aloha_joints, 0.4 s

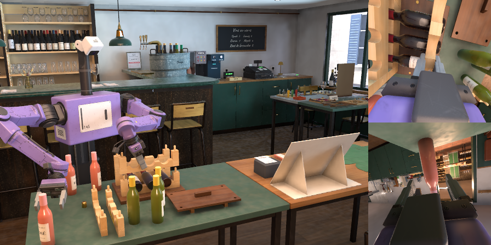R joints 125 67 17 119 -19 85 103, 531 -464 922, 73 -57 -38, 61 79 0, 80. L joints 78 4 101 76 -62 -144 -169, 523 -3 958, 14 31 -94, 92 -40 0, 24. Torso joints 761. Base. Camera 1741 -942 1507, -69 69 -22, 71 70 -2
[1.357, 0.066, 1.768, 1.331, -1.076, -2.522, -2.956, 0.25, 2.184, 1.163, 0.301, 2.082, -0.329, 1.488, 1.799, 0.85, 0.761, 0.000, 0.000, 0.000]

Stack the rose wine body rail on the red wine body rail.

[1.294, 0.058, 1.789, 1.322, -1.157, -2.511, -2.979, 0.00, 1.935, 1.035, 0.432, 1.775, -0.268, 1.289, 1.983, 0.85, 0.761, 0.000, 0.000, 0.000]
